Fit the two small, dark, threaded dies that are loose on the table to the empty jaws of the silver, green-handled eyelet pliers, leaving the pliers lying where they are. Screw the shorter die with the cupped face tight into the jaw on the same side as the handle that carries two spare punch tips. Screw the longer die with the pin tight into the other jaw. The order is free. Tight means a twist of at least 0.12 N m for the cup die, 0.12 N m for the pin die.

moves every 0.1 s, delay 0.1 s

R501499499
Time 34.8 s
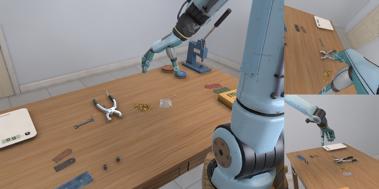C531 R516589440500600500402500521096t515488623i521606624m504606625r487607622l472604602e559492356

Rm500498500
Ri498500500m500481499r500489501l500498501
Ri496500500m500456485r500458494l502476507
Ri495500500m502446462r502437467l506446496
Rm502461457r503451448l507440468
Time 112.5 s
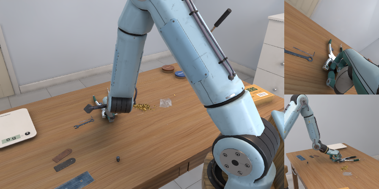C531 R465647451492596526470473591000t517536605i519556607m507545565r490542557l478541552e507515394

R501497499504500501500
R500497499
R499498499
R499499499
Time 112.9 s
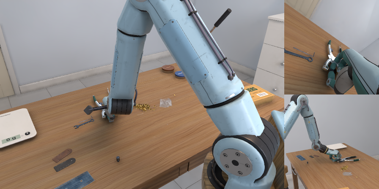C531 R464646451491595529470470591000t517535605i519556607m507545565r490542557l478541552e506516394

R499499499
R499499499
hold
hold
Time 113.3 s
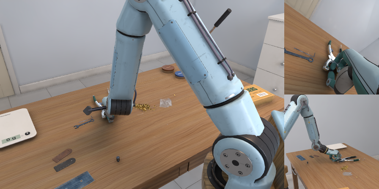C531 R464647451491595529470469590001t517535606i519556608m507545565r490542557l478541552e506516394

R500499499
hold
R500500499
hold
Rt501503499
hold
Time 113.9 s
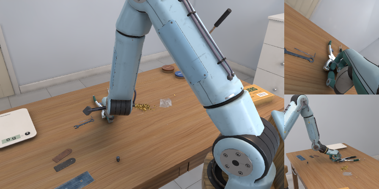C531 R464647451491595529470469590001t517535606i519556607m507545565r490542557l478541552e505516394

hold
Rt500502499i500498499
Rt499500500i500499500
Rt500499500i500501500
hold
Rt500498500i500502500
Rt500498500i500502500
Rt500496500i500503500
Rt500495501
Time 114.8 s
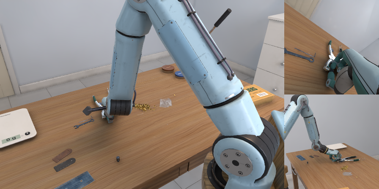C531 R464647451491595529470470591003t517534605i519559608m507545565r490542557l478541552e505516394

Rt500495501
hold
R501499499t500496501
R501495499
R501492499t500493501i499505500m500499504r500500502l500500502
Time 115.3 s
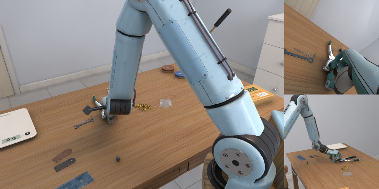C531 R464646451491595529470470591007t517531605i519561608m507545565r490542557l478541552e506516394

R501488500t501493501m500500506l501498503
R501488500t501499500i499504500m500499507r500498506l501499505
Rt500503500m500500505l500500503
Rt500504500r500501503l500500503
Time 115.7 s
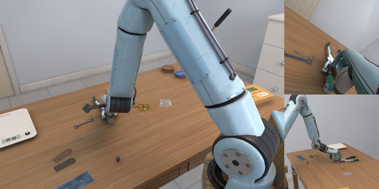C531 R464644451491595529470470591015t517524606i518565608m507544571r490541560l479539555e507514392

R500497499m500500502r500500502
Rr500500502l500500502
hold
Rl501500501
Rr500499501
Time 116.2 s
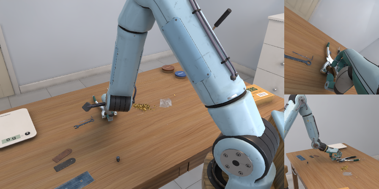C531 R464643451491595529470469591011t517528606i518566608m507543574r490541565l479539559e508514392

R502499501498500500500t499496500i499504500
R503498503495500499500t499493501i499507500e509496503
R505497506489500497500
R507495509484500495500t500497500
R509495510479500493500t500499499
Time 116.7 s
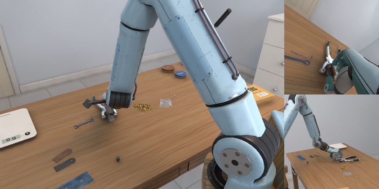C531 R465643452493597523470476592021t516522607i517572608m507543574r490540566l479539559e510513392

R511495511477500492500
R511501508477500493500e482501479
R510507505481500494500e459511467
R506503503487500497500e444519454
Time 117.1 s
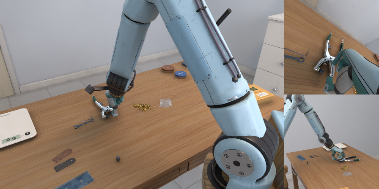C531 R469643454502600498470503595022t517521606i517573608m507543574r490540566l479539559e511510389

R499491505493499499500e442523445
R496486506496499501500e454520455
R497488506496499500500e469517472
R502493504495500498500e480513486
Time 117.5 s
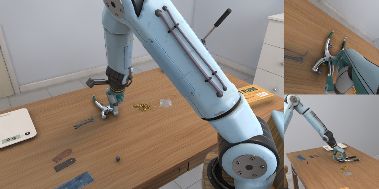C531 R469642456503599488469512594022t517521606i517573608m507543574r490540566l479539559e495516375

R504497504492500497500e483513495
R505497504491500497500e483515498
R505498504492500497500e486513500
R504498502
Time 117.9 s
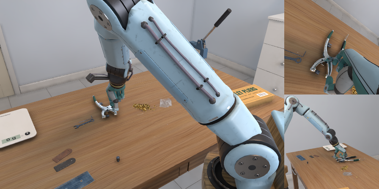C531 R469641457506598480469521593022t517521606i517573608m507543574r490540566l479539559e488521371

hold
hold
hold
R498499500504500501500
R495499499507500502500
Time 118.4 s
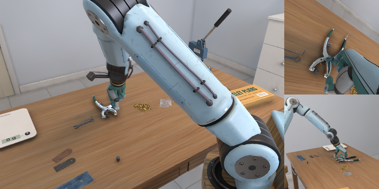C531 R470641457507597477469524592022t517521606i517573608m507543574r490540566l479539559e486523371

R493499498511500504500
R491499499513500505500e529478514
R497504497512501503500e541475530
R503510495507502500500e549477546
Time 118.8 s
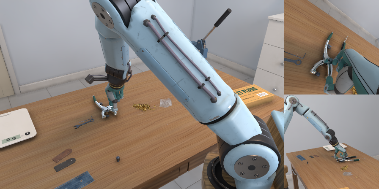C531 R468641457504599487468514594022t517521606i517573608m507543574r490540566l479539559e491519373

R504508494505502499500e555480554
R497496498506501502500e559483552
R491487501508499504500e548488538
R491488502508499505500
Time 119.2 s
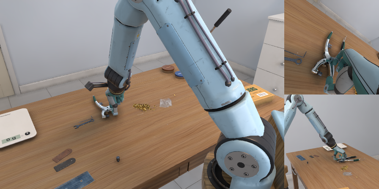C531 R468644457504600494470506595022t517521606i517573608m507543574r490540566l479539559e507512388

R493492500507499503500
R495497498507500503500
R493499498510501504500
R491500498514501505500e501505512
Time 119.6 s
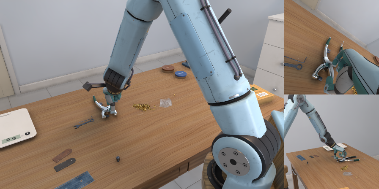C531 R465641458500600503469497595022t517521606i517573608m507543574r490540566l479539559e515511394

R491500498515501505500
R492500498513500505500
R494501498
R497505498504500502500e491506502
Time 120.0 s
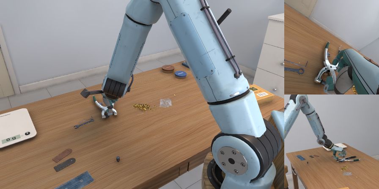C531 R462641458495598518471481594022t517521606i517573608m507543574r490540566l479539559e515512397

R500508499
R501509499
R501508500
R500507500
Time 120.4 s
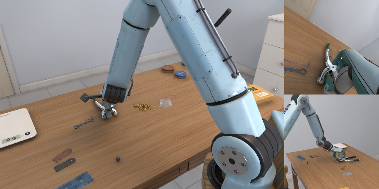C531 R461643458493597521471478593022t517521606i517573608m507543574r490540566l479539559e512514398

R499505502
R499504504
R499504506t501499502
R499504507
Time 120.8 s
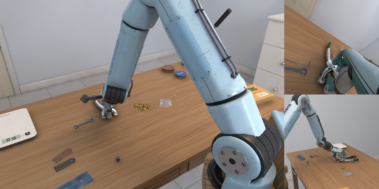C531 R461644458493598521471478593021t516522605i517573608m507543574r490540566l479539559e511515399

R499504507
R499504507t501498502
R499502505
R500499502
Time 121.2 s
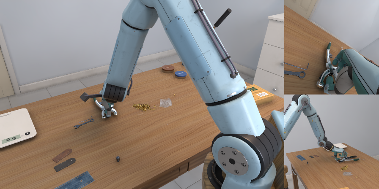C531 R461644460493598520471479593022t516521606i517573608m507543574r490540566l479539559e511515399

R501496500t502499501
R502493497
R502492494t502500500
R503493492t500501500
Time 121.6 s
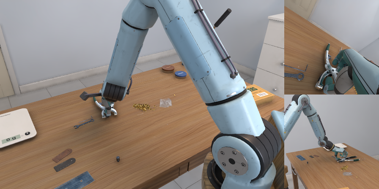C531 R460643461493598521471478593023t517520607i517573608m507543574r490540566l479539559e512515399

R503496491t499501499
R503500492
R502504494
R501507497
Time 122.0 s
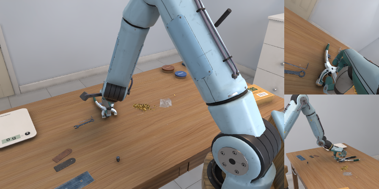C531 R461642458493597521472478593022t517521607i517573608m507543574r490540566l479539559e512514397

R501508498
R500507500
R500505502
R499505505t500500501
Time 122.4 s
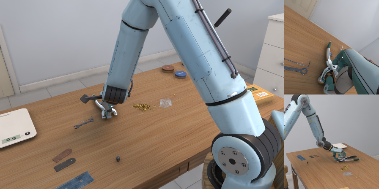C531 R461644458493597521471478593022t517521606i517573608m507543574r490540566l479539559e511515398

R499504507
R499504507t500500502
R499504507
R499504507
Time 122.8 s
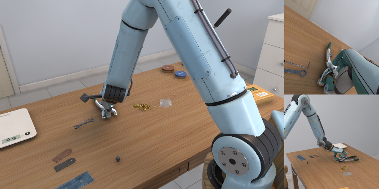C531 R461644459493598520471478593022t516522605i517573608m507543574r490540566l479539559e511515399

R500502505
R501499503
R501496500
R502493497t500500501
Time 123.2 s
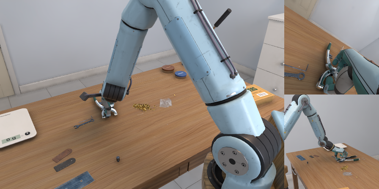C531 R460644461493598520471479593022t517521607i517573608m507543574r490540566l479539559e511515399

R502492494
R503492492t501500500
Rt500500499
hold
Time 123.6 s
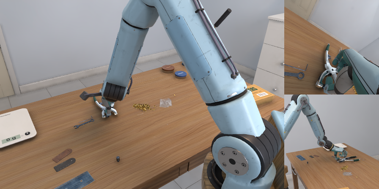C531 R461642460493598521471478593022t517521608i517573608m507543574r490540566l479539559e512514397

hold
hold
R502500497500498500500
R503501494501497500500
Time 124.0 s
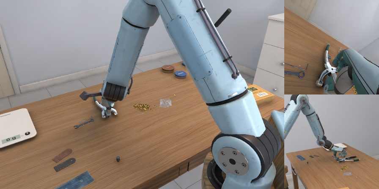C531 R461642459493597521471478593022t517521607i517573608m507543574r490540566l479539559e512514397

R503505494
R502507496
R501509499500499500500
R500508500
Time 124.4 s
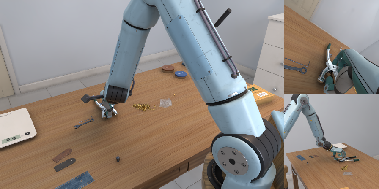C531 R462643458493597522469477592022t517521606i517573608m507543574r490540566l479539559e512514398

R500506502
R499505504
R499504506
R498504507
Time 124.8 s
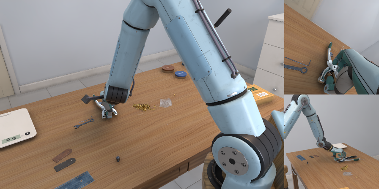C531 R461644458493597521468478592021t516522605i517573608m507543574r490540566l479539559e512515399

R498504508t501499502
R499504507t501499502
R499502505t501499502
R500500502t501499502
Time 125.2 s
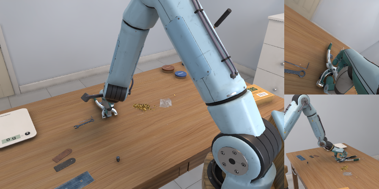C531 R460644460493598520468478592022t516521606i517573608m507543574r490540566l479539559e512515399

R501496500
R501493498
R502492495
R503492493t500500499
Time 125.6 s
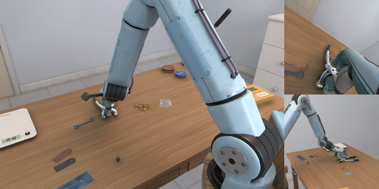C531 R461643460493598521468478592023t517520608i517573608m507543574r490540566l479539559e512515399

R503495491
R503499491
R502504493
R502508497
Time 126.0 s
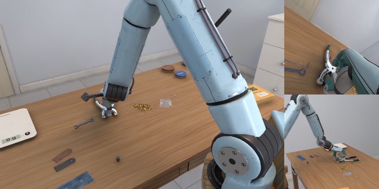C531 R461642458493597521468477592022t517521607i517573608m507543574r490540566l479539559e513513397

R501509499e497506509
R501508500e497506509
R500505502e498505507
R499505504t500500501e497505506
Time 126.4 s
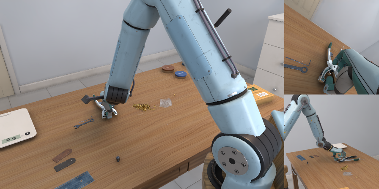C531 R461644457493597521468477592022t517521605i517573608m507543574r490540566l479539559e512515398

R498504506e497505506
R498504507e497505506
R499504508t500499502e497506506
R499504507e497505506
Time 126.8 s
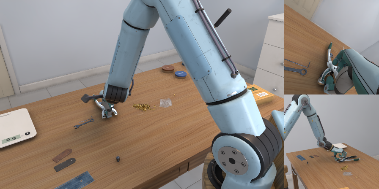C531 R461644459493598521468478592021t516522605i517573608m507543574r490540566l479539559e512515399

R500502505t500499502e498504504
R500500503e499502502
R501496501e501499499
R501493499t500500501e502497496
